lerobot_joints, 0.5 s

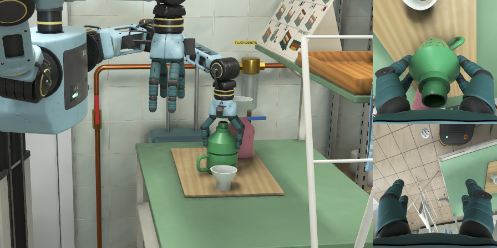R joints -8 133 27 110 -45 88 123, 391 -280 361, 0 0 -100, 0 100 0, 112, tips 19 -66 131, 19 66 131, -19 66 131, -19 -66 131. L joints 100 62 -112 103 -88 76 -145, 469 301 106, 0 0 -100, -100 8 0, 79, tips 19 47 131, 19 -48 131, -19 -49 131, -19 48 131. Torso joints 693. Base. Camera 578 -1491 632, -12 96 -26, 99 13 2
{"right_j1.pos": -7.8, "right_j2.pos": 133.1, "right_j3.pos": 27.1, "right_j4.pos": 109.8, "right_j5.pos": -45.0, "right_j6.pos": 88.1, "right_j7.pos": 122.7, "right_grip.pos": 100, "right_thumb_x.pos": 18.6, "right_thumb_y.pos": -65.8, "right_thumb_z.pos": 131.2, "right_index_x.pos": 18.6, "right_index_y.pos": 65.7, "right_index_z.pos": 131.2, "right_middle_x.pos": -18.6, "right_middle_y.pos": 65.7, "right_middle_z.pos": 131.2, "right_ring_x.pos": -18.6, "right_ring_y.pos": -65.7, "right_ring_z.pos": 131.2, "left_j1.pos": 100.1, "left_j2.pos": 62.3, "left_j3.pos": -111.8, "left_j4.pos": 102.7, "left_j5.pos": -88.3, "left_j6.pos": 76.4, "left_j7.pos": -145.4, "left_grip.pos": 70, "left_thumb_x.pos": 19.0, "left_thumb_y.pos": 46.6, "left_thumb_z.pos": 130.5, "left_index_x.pos": 18.6, "left_index_y.pos": -48.1, "left_index_z.pos": 131.0, "left_middle_x.pos": -18.6, "left_middle_y.pos": -48.9, "left_middle_z.pos": 131.1, "left_ring_x.pos": -18.6, "left_ring_y.pos": 47.8, "left_ring_z.pos": 131.1, "t1.pos": 693.0, "forward.pos": 0.0, "left.pos": 0.0, "turn_left.pos": 0.0}

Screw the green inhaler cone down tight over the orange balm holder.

{"right_j1.pos": -7.7, "right_j2.pos": 133.0, "right_j3.pos": 27.0, "right_j4.pos": 109.9, "right_j5.pos": -45.0, "right_j6.pos": 88.1, "right_j7.pos": 122.7, "right_grip.pos": 100, "right_thumb_x.pos": 18.6, "right_thumb_y.pos": -65.8, "right_thumb_z.pos": 131.2, "right_index_x.pos": 18.6, "right_index_y.pos": 65.7, "right_index_z.pos": 131.2, "right_middle_x.pos": -18.6, "right_middle_y.pos": 65.7, "right_middle_z.pos": 131.2, "right_ring_x.pos": -18.6, "right_ring_y.pos": -65.7, "right_ring_z.pos": 131.2, "left_j1.pos": 100.0, "left_j2.pos": 62.5, "left_j3.pos": -111.9, "left_j4.pos": 102.9, "left_j5.pos": -88.6, "left_j6.pos": 76.2, "left_j7.pos": -146.4, "left_grip.pos": 88, "left_thumb_x.pos": 19.1, "left_thumb_y.pos": 57.2, "left_thumb_z.pos": 130.5, "left_index_x.pos": 18.6, "left_index_y.pos": -56.8, "left_index_z.pos": 131.0, "left_middle_x.pos": -18.6, "left_middle_y.pos": -57.0, "left_middle_z.pos": 131.1, "left_ring_x.pos": -18.6, "left_ring_y.pos": 56.3, "left_ring_z.pos": 131.1, "t1.pos": 693.0, "forward.pos": 0.0, "left.pos": -0.1, "turn_left.pos": 0.0}
